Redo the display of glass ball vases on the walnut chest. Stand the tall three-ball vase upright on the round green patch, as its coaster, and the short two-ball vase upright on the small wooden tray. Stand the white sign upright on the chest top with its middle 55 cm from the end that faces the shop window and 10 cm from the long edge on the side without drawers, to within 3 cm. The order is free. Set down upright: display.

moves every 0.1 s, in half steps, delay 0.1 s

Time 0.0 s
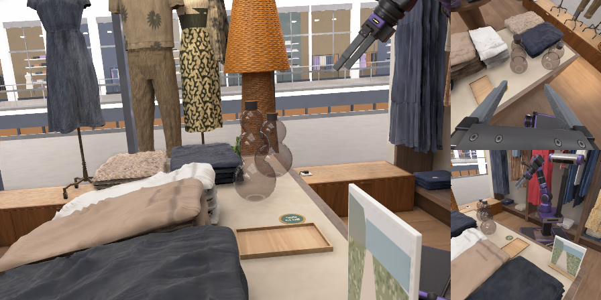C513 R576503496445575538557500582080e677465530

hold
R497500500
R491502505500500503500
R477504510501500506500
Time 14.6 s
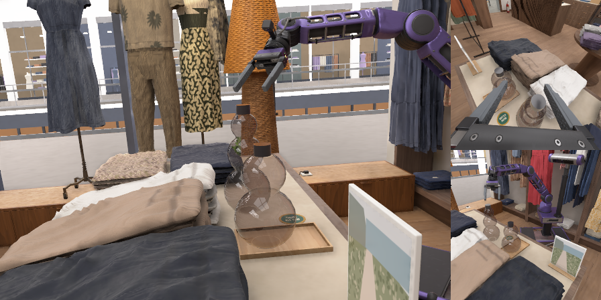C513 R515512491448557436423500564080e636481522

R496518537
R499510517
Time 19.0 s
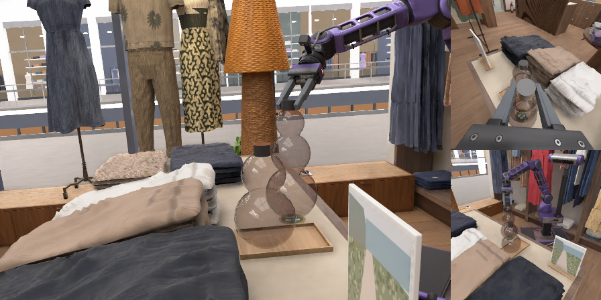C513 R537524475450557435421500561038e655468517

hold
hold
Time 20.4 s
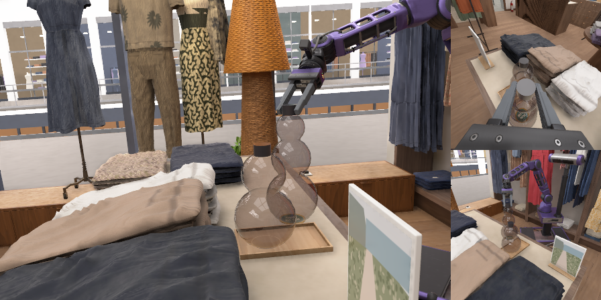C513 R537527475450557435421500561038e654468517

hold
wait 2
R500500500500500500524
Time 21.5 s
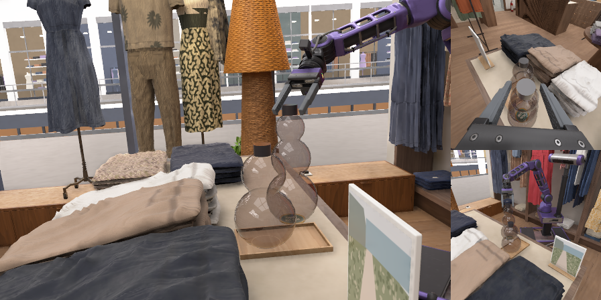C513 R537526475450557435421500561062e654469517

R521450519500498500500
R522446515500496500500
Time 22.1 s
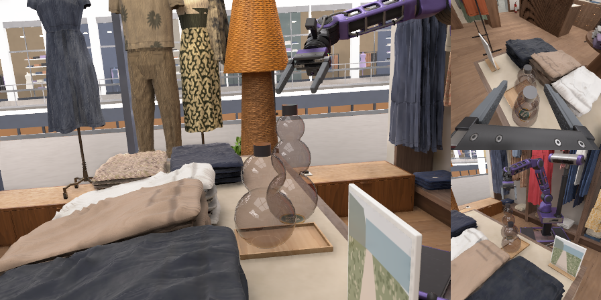C513 R542514474452557433418500558080e660466514

R501496400498488499500
R500500395499488502500
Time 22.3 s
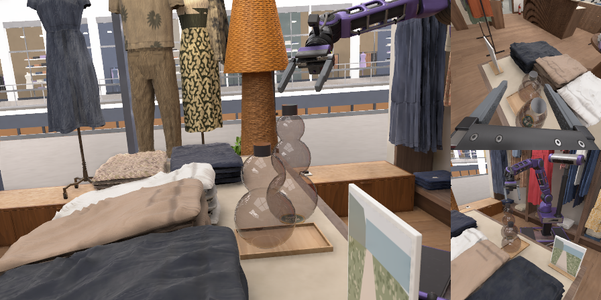C513 R542513464455556430416500554080e659466513

R501504393499486502500
R502508396497486500500
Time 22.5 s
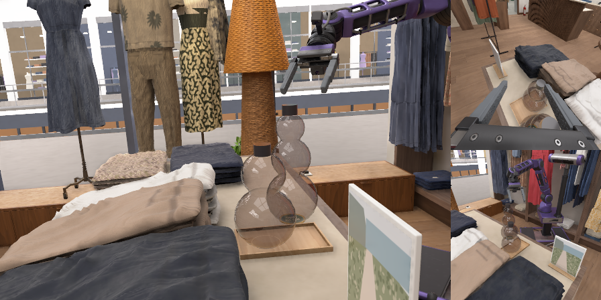C513 R542513452458556428413500550080e656467511

R500510395497486500500
R502512396499486502500
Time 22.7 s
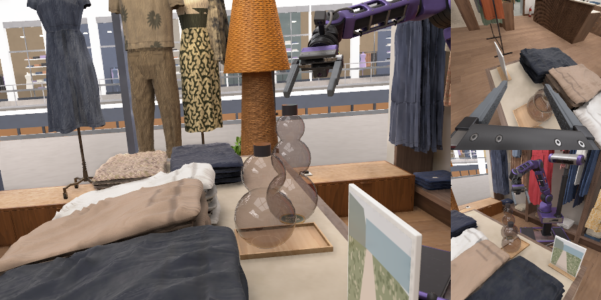C513 R542514440463555425411501545080e652468509

R502514396499484502500
R502516396497484500500
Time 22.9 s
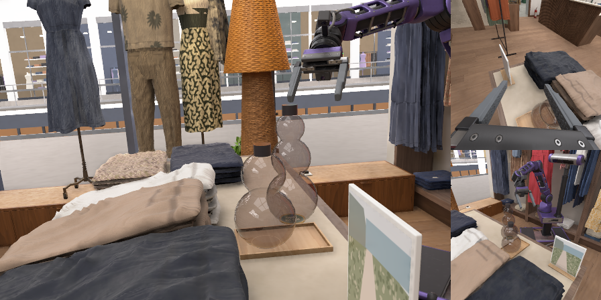C513 R543515429467555423408500540080e648470507

R502518399497486500500
R503518397497486503500
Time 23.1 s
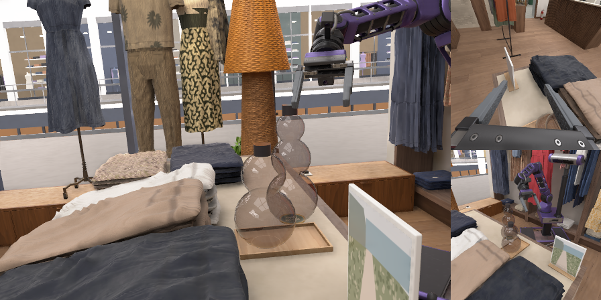C513 R543517417472554421406501534080e643473504

R502520396496486502500
R500524398497486500500
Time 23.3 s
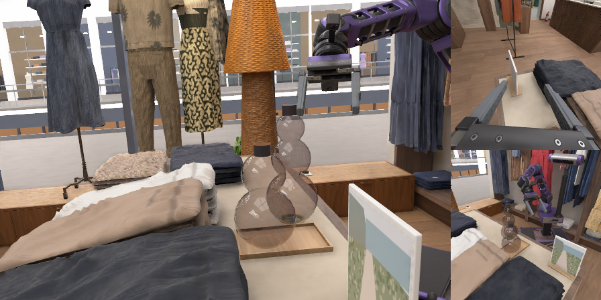C513 R544519406475553419404500529080e638476500

R501526400497486500500
R503528400499486502500e464542433
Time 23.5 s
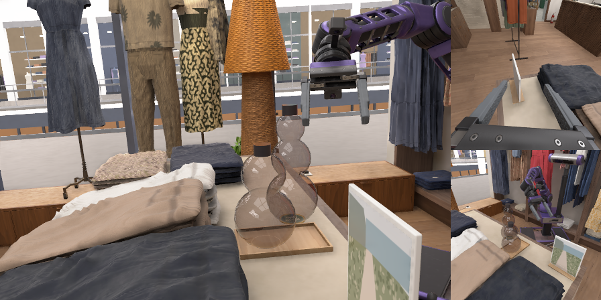C513 R544522395480552417403501524080e633480495

R503530400499486502500e471544425
R503532400496488502500e470550429
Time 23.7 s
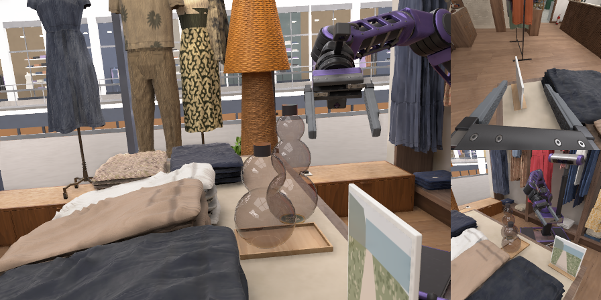C513 R544525384485552416402501518080e629485488

R499538409497490500500e473554432
R500538420499492502500e476554434
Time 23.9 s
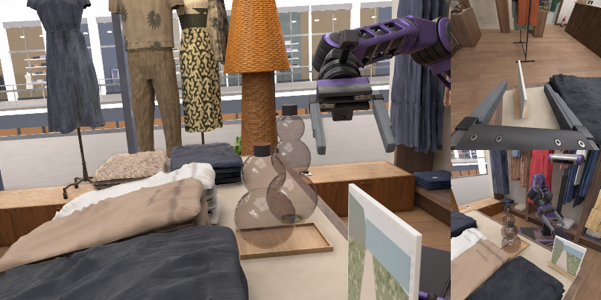C513 R544529373488551415401501514080e625491479

R502530440499494502500
R500522462499496502500
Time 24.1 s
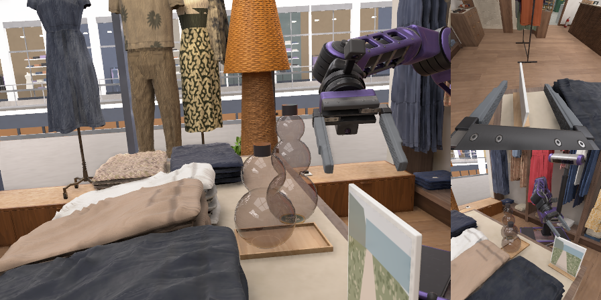C513 R545533365491551415401500511080e623497472

R499510482
hold
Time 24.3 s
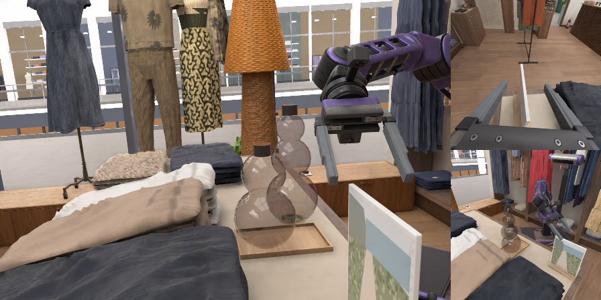C513 R545535362492551414400500509080e621501469

R500498500
hold
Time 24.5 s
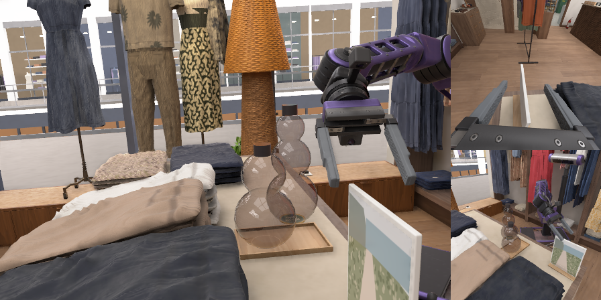C513 R545535361492551414400500510080e621501468

R498502499
R500514490498500499500
R501528480498500499464
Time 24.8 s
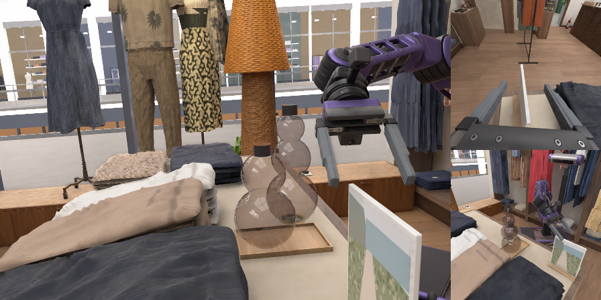C513 R545535361492551414400500510080e621501468

R501542470497500500500
R499546466
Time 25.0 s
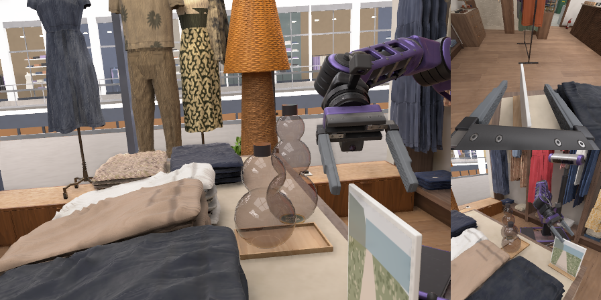C513 R545538359492550414400500510075e620503467

R498540470497500500500
R501526480
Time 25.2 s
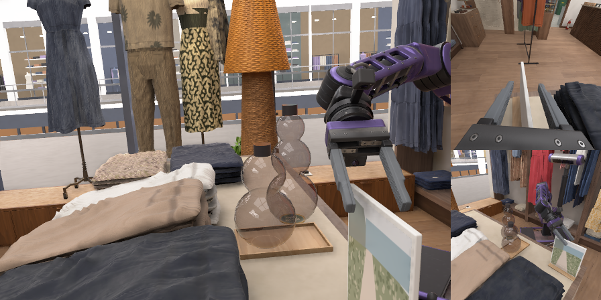C513 R545543355492549413400500510046e619506465

R499512492
R500504497
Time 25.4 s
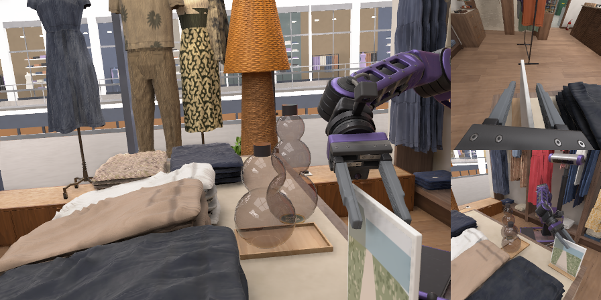C513 R545546353492549413400500509044e619509463

hold
R500500500500500500460
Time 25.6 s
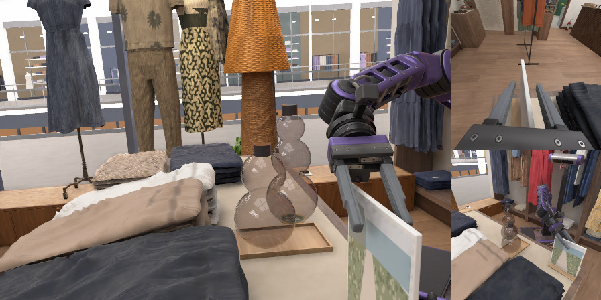C513 R545547353492549413400500509044e619509463

R500500500500500500460
R500500500500500500461
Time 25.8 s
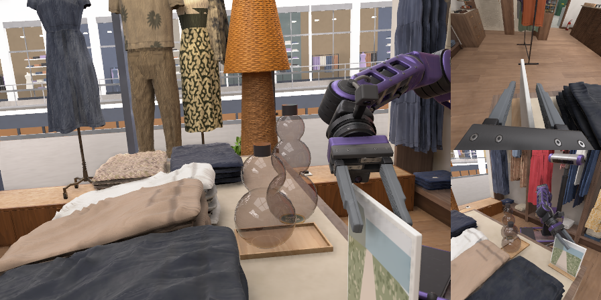C513 R545547353492548413400500509039e619509463

hold
hold
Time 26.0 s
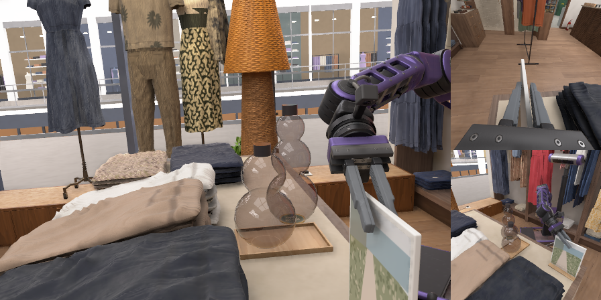C513 R545547353492548413400500509010e619509463

hold
R500498500
R500484500
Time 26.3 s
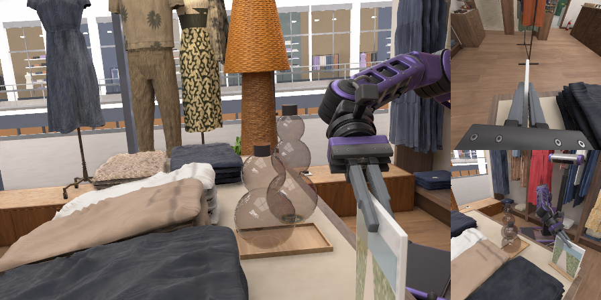C513 R545547353492548413400500509008e619509463

R500470500
R502462501
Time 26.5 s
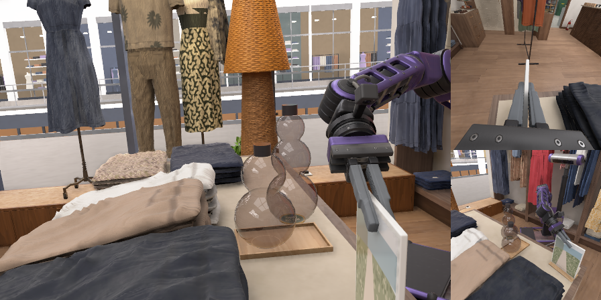C513 R545546353492549413400500509008e619509463

R500466500
R500478500
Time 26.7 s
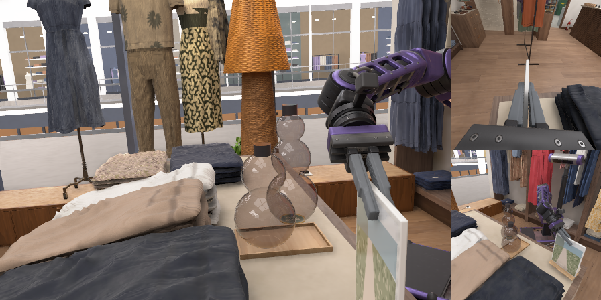C513 R545542353492549413400500510008e619508462

hold
hold
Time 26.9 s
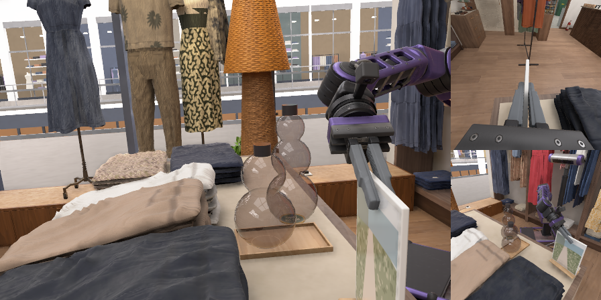C513 R545540353492549413400500509008e620508462

R509498518
R521498538
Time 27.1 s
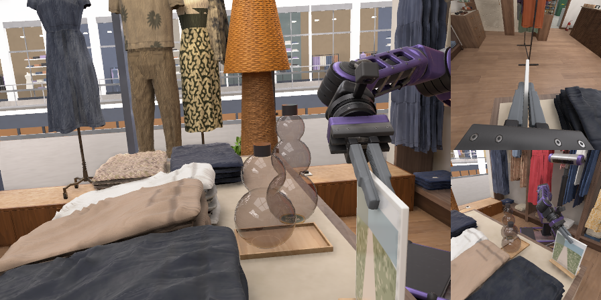C513 R545539353492549413400500509008e620508462

R535496562
R547500579e526420585
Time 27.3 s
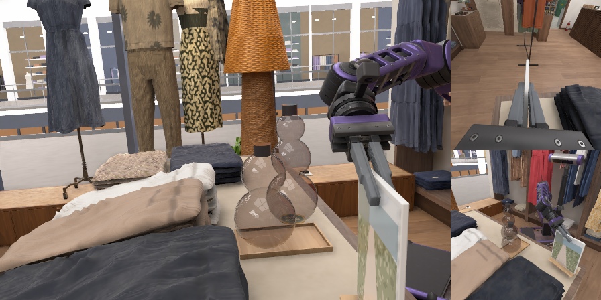C513 R547539357491548413400500510008e621502467

R553498591
R553500597
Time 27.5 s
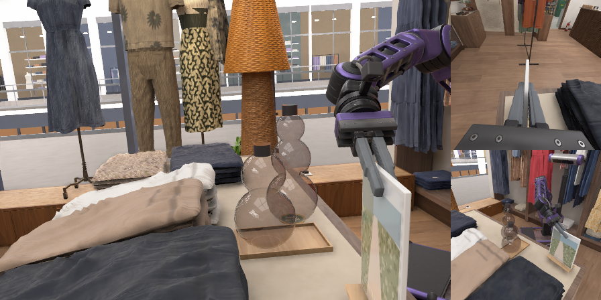C513 R551539365491548413401500510008e624493476

R552500595
R549500599
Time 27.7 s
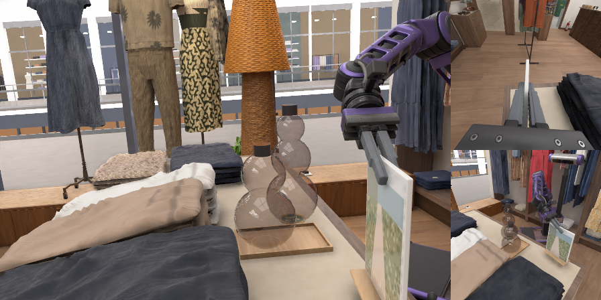C513 R557539375491548413401500510008e629485485

R546500599
R545498600
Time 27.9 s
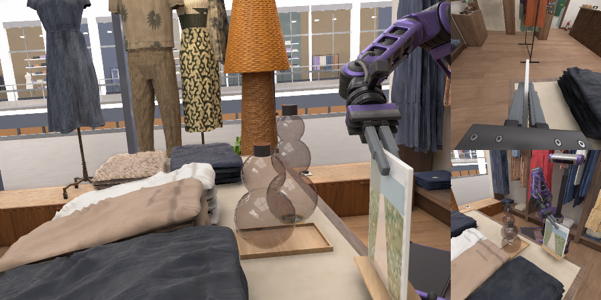C513 R562539386491548413401500510008e634479493

R542498601
R539498601
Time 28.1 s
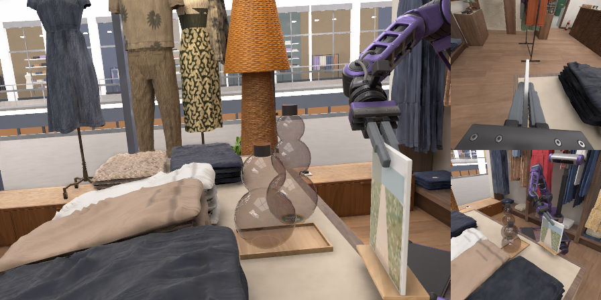C513 R567539397491549413401500510008e640475499

R535500603
R534498604498498499500
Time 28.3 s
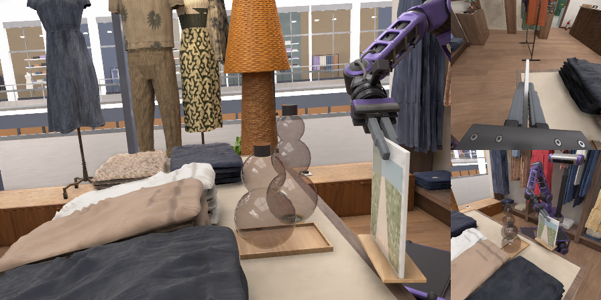C513 R571539408491549413401500510008e646471504

R528498605
R526498605
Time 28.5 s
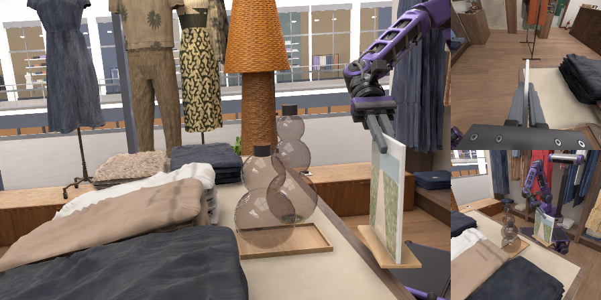C513 R575539419491549413400500510008e652468507

R523498606
R522498607
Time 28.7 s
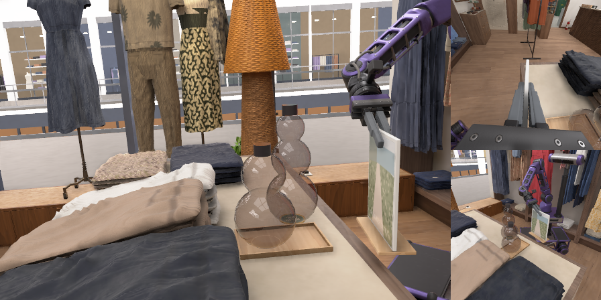C513 R578540431491549413400500510008e657466509

R515498609
R512496610
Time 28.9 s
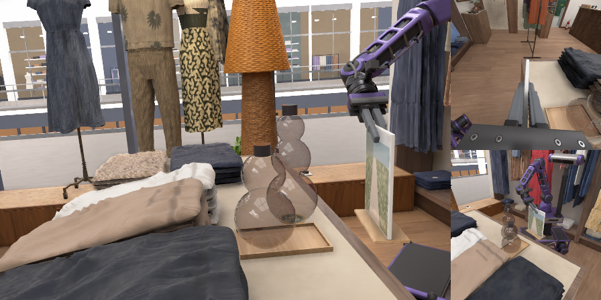C513 R580540442492549413400500510008e661465511

R509498610
R505500609
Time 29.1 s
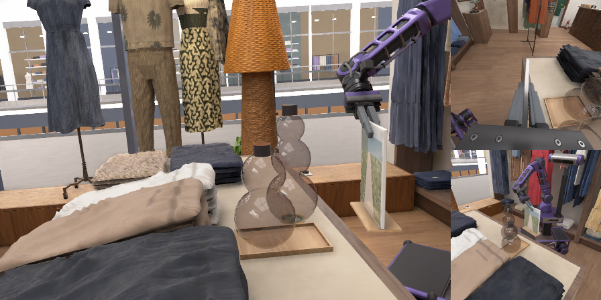C513 R582539454492549413400500510008e663464513

R498498611500500500500
R494498613500504500500
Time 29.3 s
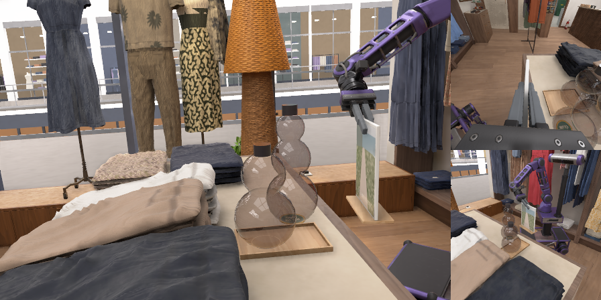C513 R582540466492549413400500509008e664464515

R489498609500510500500
R480500607498518499500
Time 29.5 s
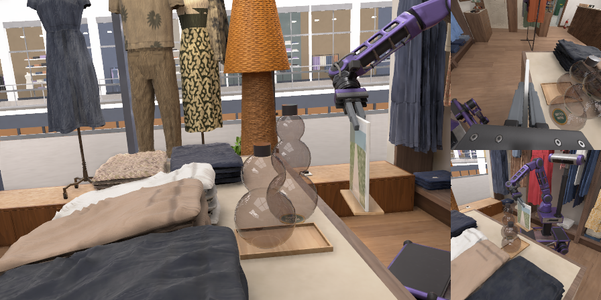C513 R582539478490549413401500511008e663465519

R470500607498522499500
R462500605500524500500
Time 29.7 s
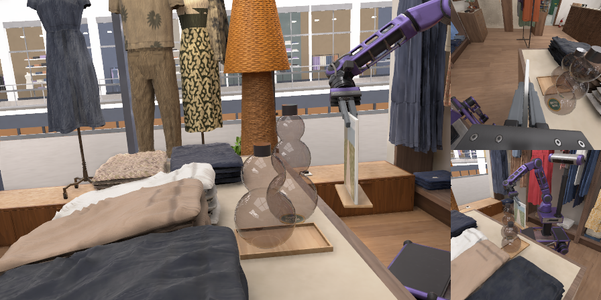C513 R580539490485549414401500517008e663466522

R448500599502528501500
R436500592500528500500
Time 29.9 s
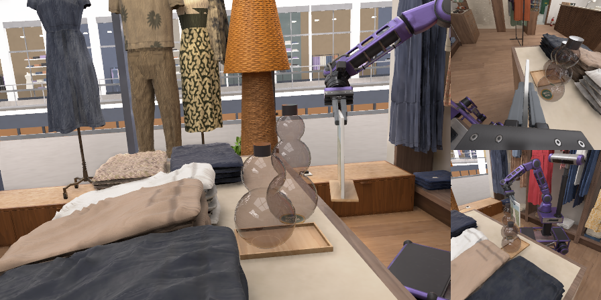C513 R576539502478549415403501526008e662468526

R420500580500528500500
R409500565500528500500
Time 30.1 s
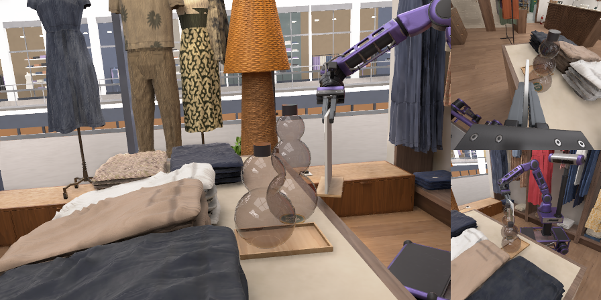C513 R569539512469549418407500536008e660470530

R400498545500528500500
R397500530499526502500
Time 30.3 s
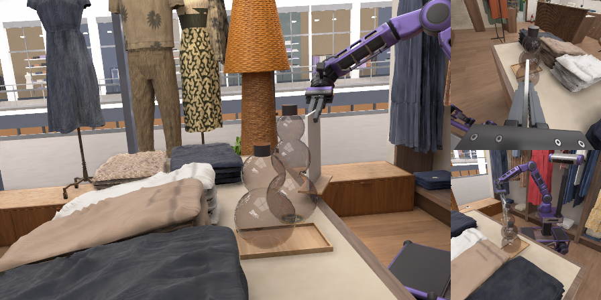C513 R559540519461549422411500545008e656473533

R409504514500522503500
R432510504500516500500
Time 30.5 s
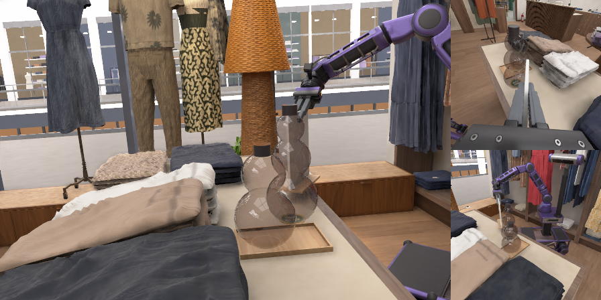C513 R548540523454549426415500553008e652476535

R460520499500512500500
R481528498500508500500
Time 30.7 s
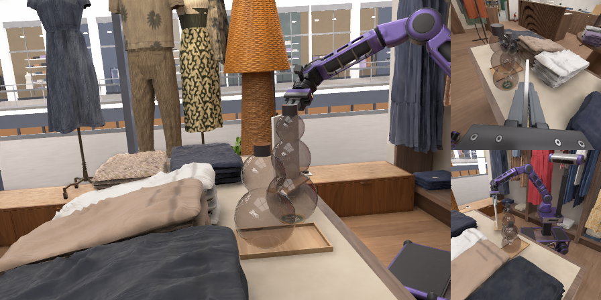C513 R540541524449549429419500558008e648479536

R496518499
R500506500
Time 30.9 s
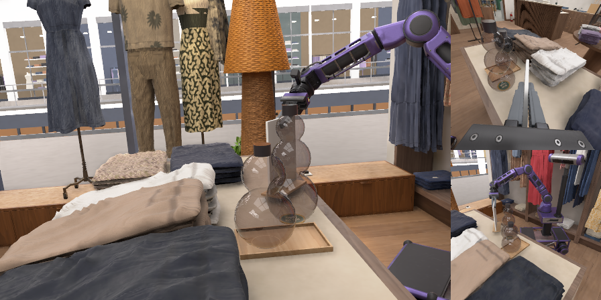C513 R538544523447548431421500561008e647479536

hold
hold
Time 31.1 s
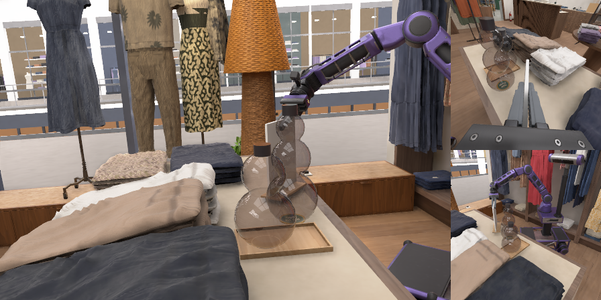C513 R537545523447549431421500561008e647480536

R500500500
R500504500e504502508
R500508500
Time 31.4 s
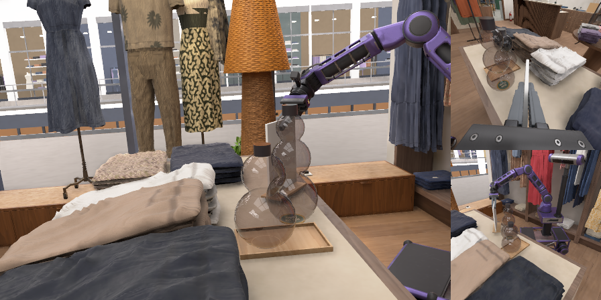C513 R537545523447549431421500561008e647480536

R500508500
R500508497
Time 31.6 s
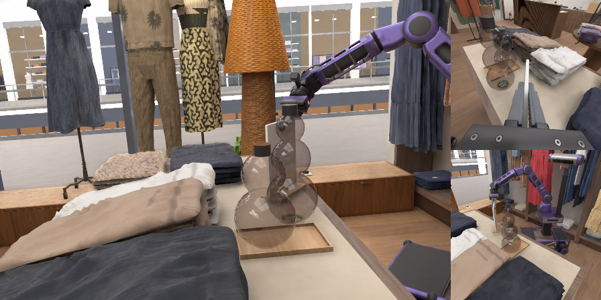C513 R537546524447549431421500561008e647480537

R500508500
R500506500
